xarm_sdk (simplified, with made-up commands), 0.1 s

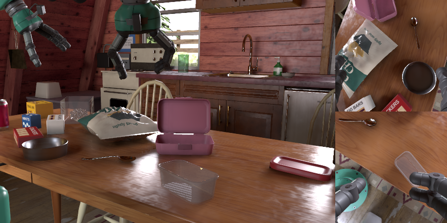R 424 -373 288, 34 9 -93, 44 -90 8, 60, tips 0 -45 145, 12 32 133, -12 32 133. L 582 53 327, 37 -44 -82, -93 -12 -35, 126, tips 0 75 145, 12 -74 147, -12 -74 147. Camera -184 -720 321, 89 42 -17, 43 -90 1
right.set_servo_cartesian([424.2, -372.6, 288.4, 175.2, -20.3, 27.6])
right.set_gripper_position(403)
right.move_thumb(0.0, -45.3, 144.5)
right.move_index(11.5, 31.5, 132.6)
right.move_middle(-11.5, 31.5, 132.6)
left.set_servo_cartesian([582.3, 52.7, 327.3, -156.8, -26.9, -93.4])
left.set_gripper_position(850)
left.move_thumb(0.0, 75.1, 145.4)
left.move_index(11.5, -74.1, 146.5)
left.move_middle(-11.5, -74.1, 146.5)

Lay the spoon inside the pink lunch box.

right.set_servo_cartesian([440.6, -342.8, 266.3, 171.4, -16.8, 37.3])
right.set_gripper_position(296)
right.move_thumb(0.0, -36.4, 133.5)
right.move_index(11.5, 21.5, 130.6)
right.move_middle(-11.5, 21.5, 130.6)
left.set_servo_cartesian([582.3, 52.8, 327.3, -156.8, -27.0, -93.4])
